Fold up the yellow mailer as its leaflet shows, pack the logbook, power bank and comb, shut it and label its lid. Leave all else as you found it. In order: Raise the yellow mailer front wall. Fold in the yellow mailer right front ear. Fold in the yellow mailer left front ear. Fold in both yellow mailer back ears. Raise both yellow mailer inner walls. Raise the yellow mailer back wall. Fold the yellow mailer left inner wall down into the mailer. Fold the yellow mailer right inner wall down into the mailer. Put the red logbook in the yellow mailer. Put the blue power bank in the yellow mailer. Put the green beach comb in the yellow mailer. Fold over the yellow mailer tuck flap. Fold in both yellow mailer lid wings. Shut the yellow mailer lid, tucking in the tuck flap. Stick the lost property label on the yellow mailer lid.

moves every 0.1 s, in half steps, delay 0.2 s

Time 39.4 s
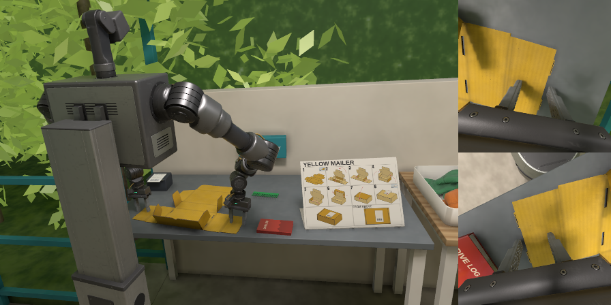C519 R493712606492600503407492535050e522612555 L373711651508600497407509536050e319610632

R491502503 L509502497
R487502505 L511502495
R487500505 L513500495
R485494507 L516494494
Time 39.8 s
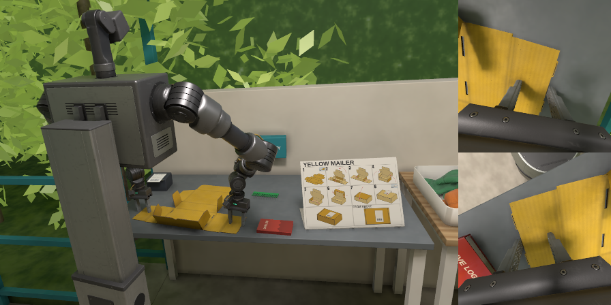C519 R492712606493600503407492535050e521612556 L374712651507600497407508535051e321611632

R483486508 L517486492
R482478509 L518478495
R480472508 L519472494
R480468508 L522468493
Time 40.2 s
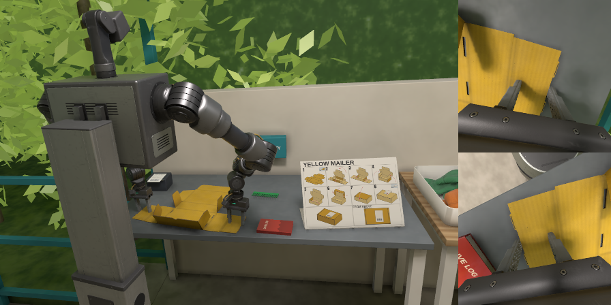C519 R491711606494600502407494536052e520613556 L375711650506600497407506535052e321611632

R477468509 L523468491e497486512
R476470510e509488508 L524470493
R476472510 L524472493
R473472511 L526472491
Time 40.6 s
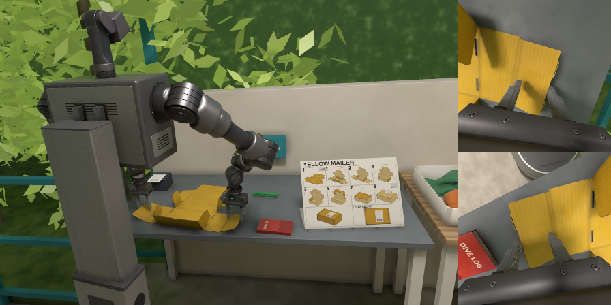C519 R490705607495600502407494536052e522611557 L376705650506600498407506535052e320609633

R474476509 L526476491
R474480509 L524480493
R487488505 L514488497499502494500
R509500497503498509500 L492500504497502491500
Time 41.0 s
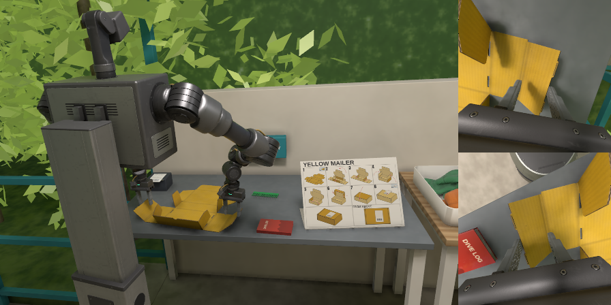C519 R487700608494600503407494536051e523609559 L378700649506600497407507535051e320607635

R532522488504500512500 L469522513496500488500
R543552483505500513500 L455552516496500488500
R535566485504500512500 L465564512496500488500
R517554492505500513500 L481554506495500487500
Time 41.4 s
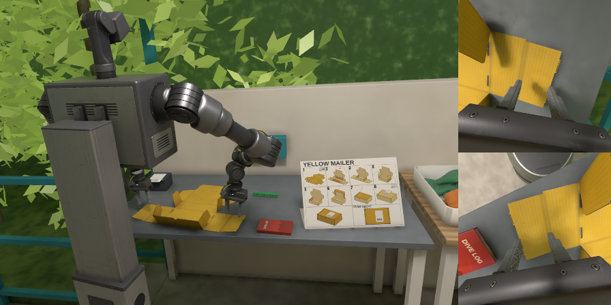C519 R490702607489599504407488535050e525608556 L376702650511599495407512536050e317606634

R498530503505500511500 L502530501496500488500
R483510508 L519510494
R474496509503500507500 L524496490499500494500
R478478507505500513500 L523478491496500488500
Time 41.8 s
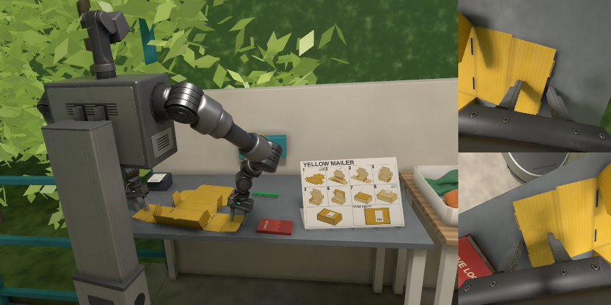C519 R492711606482598507408480535050e525611551 L373711651519598492409520535050e315610631

R480464508508500517500 L520464492494500481500
R474452509506500516500 L527452489494500484500
R464442514505500513500 L536442486495500487500
R452426518504500512500e515478506 L550426481495500489500e491476513
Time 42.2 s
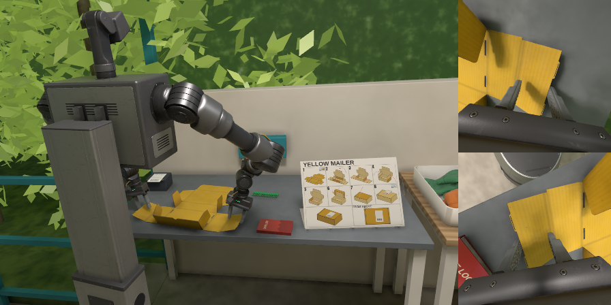C519 R490706607475596510410474534051e526611550 L376706650525596491410527534051e312609631

R441412523505500511500 L560412480495500489500
R429406526505500511500 L571406474495502489500
R416412530504500512500 L582414469496502488500
R410426533504500515500 L590426464495500487500
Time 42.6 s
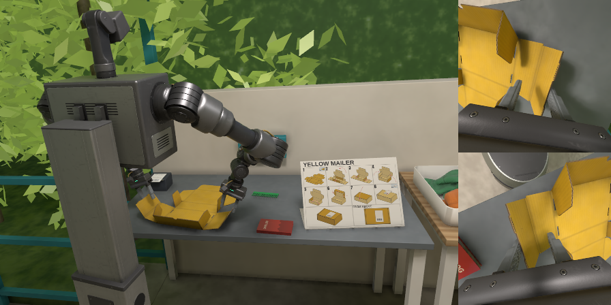C519 R481692610469594512412466534050e529607550 L385692647531594488412533533050e310605633

R403444535504498515500 L595444463493500485500
R396462538506498516500 L604460462494500484500
R391480542505500513500 L609480461495500487500e564518505
R394502539 L606502461
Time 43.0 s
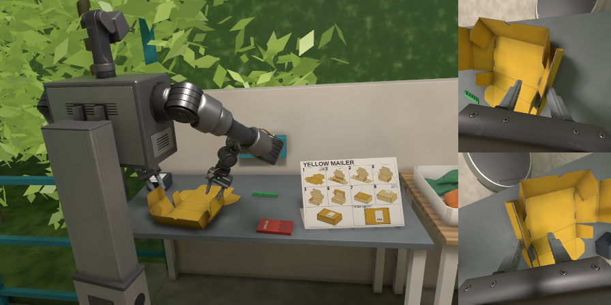C519 R464678617461591515415458532050e526606556 L402678640539591485415542532050e316604635

R414500531498500499500e440508559 L585502468501500503500
R458470515492500483500e460474569 L543470483506500516500
R511442502491492467540e488428581 L501442498514510526540e561436549
R558446496494474459500e511396580 L477446506522530527500e552406562
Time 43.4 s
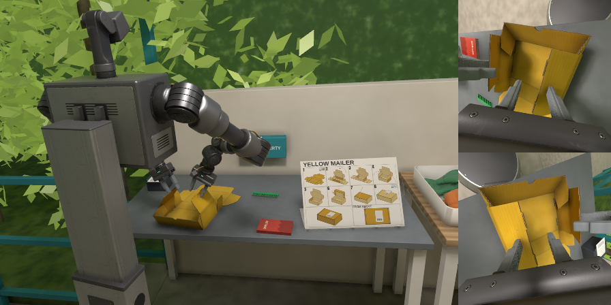C519 R445677623458590515416455532050e515610565 L420677633541590484416544532050e330608636

R585468500497456459500e519382571 L472472502526550523500e546410553
R586490508499444466500e513388560 L485498497524560514500e538446529
R567504519501438474500e497410551 L507518490521564505500e535482509
R547516527502436482500e482444541 L528538483518566495500e531510494
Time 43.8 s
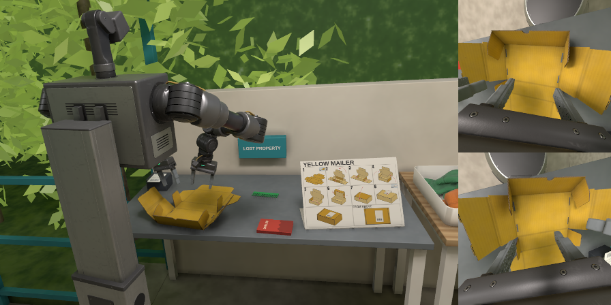C519 R456669623480598507403479515083e515593580 L417669633524597491420525555084e340594645

R530524535502436487500 L542552478516566487500e528530483
R521528536502434489500 L549558475515564486500e526538476
R519530540503434492500 L550558473516564484500
R519530540503432492500e461504522 L552558473516566484500
